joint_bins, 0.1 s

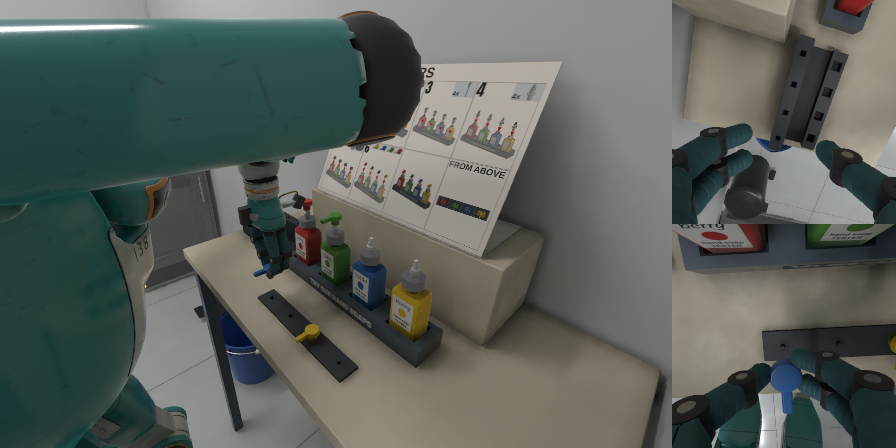R joints 101 31 -92 110 -91 71 -3, 338 16 88, 0 0 -100, 20 -98 0, 16, tips 0 -18 146, 12 14 147, -12 18 147. L joints 91 76 -73 101 -79 89 -110, 464 289 220, 0 -1 -100, -91 -42 0, 50, tips 0 34 145, 12 -33 146, -12 -33 147. Torso joints 480. Base. Camera 205 -490 427, 43 78 -44, 87 -48 0

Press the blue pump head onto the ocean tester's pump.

134 135 134 128 138 133 122 1 128 128 128 128 127 127 128 127 128 128 128 128 128 128 128 128 102 128 128 128 128 128 128 128 128 128 128 128 128 128
